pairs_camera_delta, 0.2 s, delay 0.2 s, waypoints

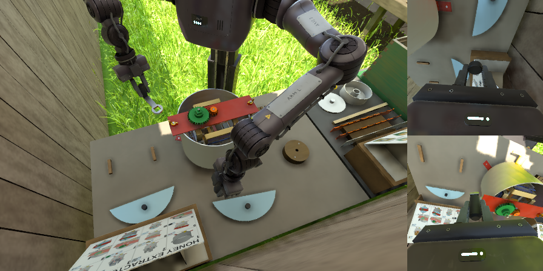R -229 -168 778, 24 72 66, 77 -55 33, 23. L 50 179 690, -23 58 78, 30 81 -51, 31. Base. Camera 945, -1 -53 -85

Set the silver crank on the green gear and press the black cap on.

R: position x=+22 y=-8 z=-36 rotation rx=-0.4 ry=-8.3 rz=-13.2 grip=-22 | L: position x=+1 y=+0 z=+0 rotation rx=-0.3 ry=-0.2 rz=+0.0 grip=-31 | base forward=+0 left=-1 turn_left=+0.0
